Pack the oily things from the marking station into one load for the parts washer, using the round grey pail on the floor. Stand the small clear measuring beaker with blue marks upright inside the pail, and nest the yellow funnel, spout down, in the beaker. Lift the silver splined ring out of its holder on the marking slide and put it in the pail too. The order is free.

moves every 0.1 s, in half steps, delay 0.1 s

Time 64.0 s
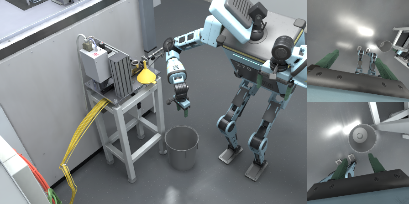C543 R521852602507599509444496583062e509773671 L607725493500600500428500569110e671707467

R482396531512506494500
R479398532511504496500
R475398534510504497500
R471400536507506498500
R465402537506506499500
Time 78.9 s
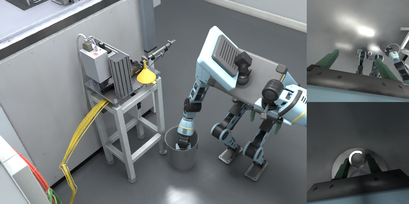C543 R523994630500594533600500500050e540869629 L607777493500600500428500569110e666759459

hold
hold
R500508500498500499512
hold
hold
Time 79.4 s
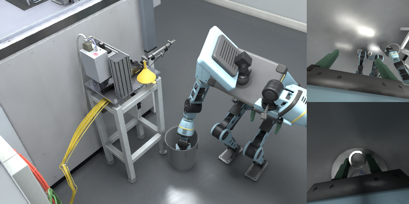C543 R523995630501594533600499500055e540869626 L607777493500600500428500569110e666759459

hold
R499496502
R499492502
R499482502
R500468500
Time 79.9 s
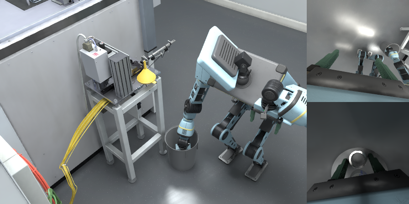C543 R523994630501595532600499500062e540869628 L607777493500600500428500569110e666759459

R500452503
R500438500
R502426497500500500500
R505416494
R506408489500500500500
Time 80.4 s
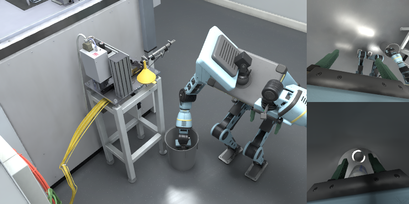C543 R523978630500595532600500500062e530859654 L607777493500600500428500569110e666759459

R506402485
R509400482
R508400479
R508400476
R507398473
